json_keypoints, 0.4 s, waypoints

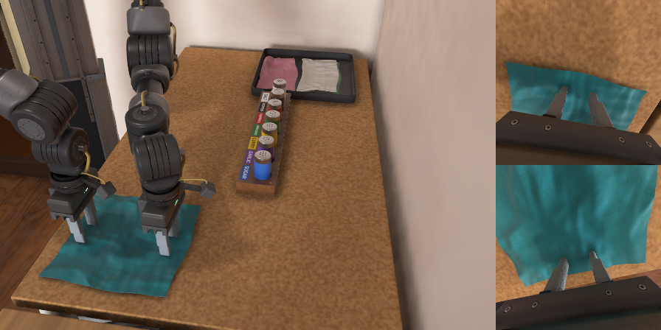R 493 17 20, 0 -1 -100, 87 -49 0, 40. L 580 175 19, 0 0 -100, 87 -49 0, 40. Base. Camera 1211 133 677, -76 25 -61, 31 95 0
{"right": {"points": [493.3, 17.6, 139.7, 466.7, 31.4, 19.7, 519.0, 2.2, 19.7]}, "left": {"points": [580.6, 175.3, 139.3, 606.3, 160.2, 19.2, 553.9, 189.4, 19.3]}, "base": [0.0, 0.0, 0.000]}

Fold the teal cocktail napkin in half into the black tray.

{"right": {"points": [493.3, 17.6, 133.2, 467.0, 31.5, 13.1, 519.3, 2.3, 13.2]}, "left": {"points": [581.1, 175.3, 132.3, 606.9, 160.2, 12.3, 554.5, 189.4, 12.3]}, "base": [0.1, 0.0, 0.000]}
